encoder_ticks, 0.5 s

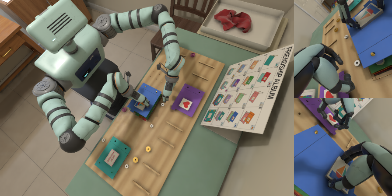R joints 110 46 -75 120 96 -112 134, 511 -15 862, 1 1 -100, 100 1 1, 51, tips 13 7 104, 18 70 105, 3 70 105. L joints 108 60 -83 89 132 -59 -13, 609 81 853, 0 0 -100, -27 96 0, 15, tips 14 -20 91, 14 -59 92, 5 -37 62. Torso joints 103. Base. Camera 739 -164 1551, -29 24 -93, 84 53 -13
3297,2570,1196,3417,3139,778,3578,51,13,7,104,18,70,105,3,70,105,3274,2727,1107,3059,3551,1380,1895,15,14,-20,91,14,-59,92,5,-37,62,103,0,0,2048

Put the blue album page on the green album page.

3288,2566,1189,3419,3125,780,3583,36,13,25,102,17,57,104,3,63,104,3275,2727,1107,3059,3551,1380,1895,16,14,-20,91,14,-58,92,5,-37,62,103,0,0,2048
